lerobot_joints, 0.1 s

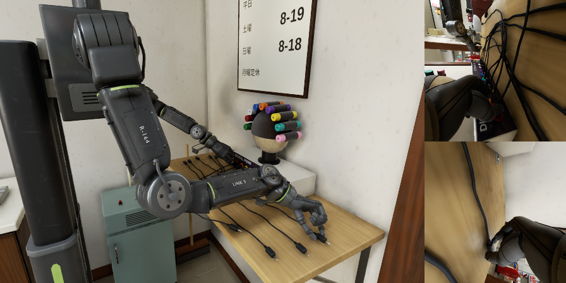R joints 7 14 -9 82 -32 -54 9, 531 -350 15, 1 -68 -73, 100 1 0, 10, tips 13 24 105, 13 56 106, 5 36 62, -8 34 55, -17 33 50. L joints 46 43 -84 84 74 -10 -72, 556 143 38, 66 -3 -75, 2 100 -3, 0, tips 15 -33 103, 15 -46 105, 5 -37 55, -8 -34 49, -18 -34 44. Torso joints 881. Base. Camera 44 -704 444, 43 86 -29, 89 -45 -2
{"right_j1.pos": 6.8, "right_j2.pos": 14.5, "right_j3.pos": -9.5, "right_j4.pos": 81.6, "right_j5.pos": -32.3, "right_j6.pos": -54.2, "right_j7.pos": 9.4, "right_grip.pos": 12, "right_thumb_x.pos": 12.7, "right_thumb_y.pos": 23.7, "right_thumb_z.pos": 104.8, "right_index_x.pos": 13.0, "right_index_y.pos": 55.5, "right_index_z.pos": 105.9, "right_middle_x.pos": 5.0, "right_middle_y.pos": 36.1, "right_middle_z.pos": 61.9, "right_ring_x.pos": -8.3, "right_ring_y.pos": 33.6, "right_ring_z.pos": 55.1, "right_little_x.pos": -17.5, "right_little_y.pos": 32.9, "right_little_z.pos": 49.6, "left_j1.pos": 46.0, "left_j2.pos": 43.2, "left_j3.pos": -83.7, "left_j4.pos": 84.3, "left_j5.pos": 73.7, "left_j6.pos": -9.7, "left_j7.pos": -72.4, "left_grip.pos": 0, "left_thumb_x.pos": 15.3, "left_thumb_y.pos": -33.3, "left_thumb_z.pos": 103.0, "left_index_x.pos": 14.7, "left_index_y.pos": -45.9, "left_index_z.pos": 104.7, "left_middle_x.pos": 5.3, "left_middle_y.pos": -36.6, "left_middle_z.pos": 54.7, "left_ring_x.pos": -8.0, "left_ring_y.pos": -33.6, "left_ring_z.pos": 48.9, "left_little_x.pos": -17.8, "left_little_y.pos": -33.7, "left_little_z.pos": 44.0, "t1.pos": 881.3, "forward.pos": 0.0, "left.pos": 0.0, "turn_left.pos": 0.0}

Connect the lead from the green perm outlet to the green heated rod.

{"right_j1.pos": 7.4, "right_j2.pos": 14.4, "right_j3.pos": -9.6, "right_j4.pos": 80.7, "right_j5.pos": -32.4, "right_j6.pos": -54.0, "right_j7.pos": 9.4, "right_grip.pos": 12, "right_thumb_x.pos": 12.6, "right_thumb_y.pos": 23.8, "right_thumb_z.pos": 104.8, "right_index_x.pos": 12.9, "right_index_y.pos": 55.3, "right_index_z.pos": 105.9, "right_middle_x.pos": 5.1, "right_middle_y.pos": 36.0, "right_middle_z.pos": 62.2, "right_ring_x.pos": -8.3, "right_ring_y.pos": 33.6, "right_ring_z.pos": 55.1, "right_little_x.pos": -18.1, "right_little_y.pos": 32.3, "right_little_z.pos": 49.8, "left_j1.pos": 48.0, "left_j2.pos": 42.1, "left_j3.pos": -85.8, "left_j4.pos": 81.7, "left_j5.pos": 76.3, "left_j6.pos": -8.6, "left_j7.pos": -75.8, "left_grip.pos": 0, "left_thumb_x.pos": 15.3, "left_thumb_y.pos": -51.3, "left_thumb_z.pos": 96.0, "left_index_x.pos": 17.7, "left_index_y.pos": -26.9, "left_index_z.pos": 95.7, "left_middle_x.pos": 5.3, "left_middle_y.pos": -37.6, "left_middle_z.pos": 52.7, "left_ring_x.pos": -8.0, "left_ring_y.pos": -34.4, "left_ring_z.pos": 48.1, "left_little_x.pos": -17.6, "left_little_y.pos": -33.9, "left_little_z.pos": 43.6, "t1.pos": 881.2, "forward.pos": 0.2, "left.pos": 0.0, "turn_left.pos": 0.0}
